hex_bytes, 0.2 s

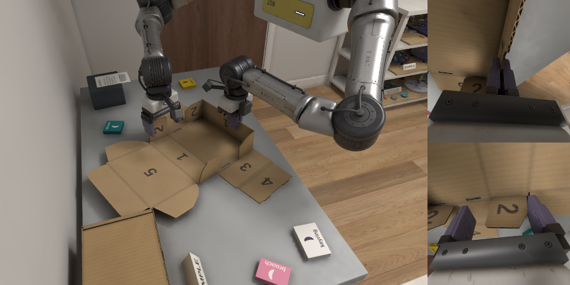R -150 574 739, -1 100 -1, -70 -1 -72, 87. L 67 577 749, 1 100 1, 72 -1 69, 2. Base. Camera 633, 0 66 75, 100 -1 0

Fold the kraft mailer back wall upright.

809775776800800800168800800800800800800FEE800800800
